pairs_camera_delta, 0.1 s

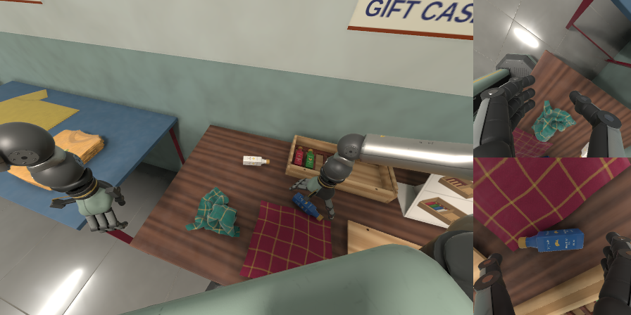R 308 179 704, -1 64 77, -63 -60 49, 126, tips 0 -89 136, 23 88 138, 0 87 138, -23 87 139. L -370 174 532, 0 65 76, -20 -75 63, 56, tips 0 38 145, 23 -36 146, 0 -36 146, -23 -36 146. Base. Head -12 50. Camera 1534, 0 -64 -77

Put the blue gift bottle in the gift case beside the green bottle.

R: position x=+1 y=-1 z=+2 thumb thumb_x=+0 thumb_y=+0 thumb_z=+0 index index_x=+0 index_y=+0 index_z=+0 middle middle_x=+0 middle_y=+0 middle_z=+0 ring ring_x=+0 ring_y=+0 ring_z=+0 | L: position x=+0 y=+0 z=+0 rotation rx=+0.0 ry=+0.1 rz=-0.1 grip=-1 thumb thumb_x=+0 thumb_y=+0 thumb_z=+0 index index_x=+0 index_y=+0 index_z=+0 middle middle_x=+0 middle_y=+0 middle_z=+0 ring ring_x=+0 ring_y=+0 ring_z=+0 | base forward=+0 left=+0 turn_left=+0.0
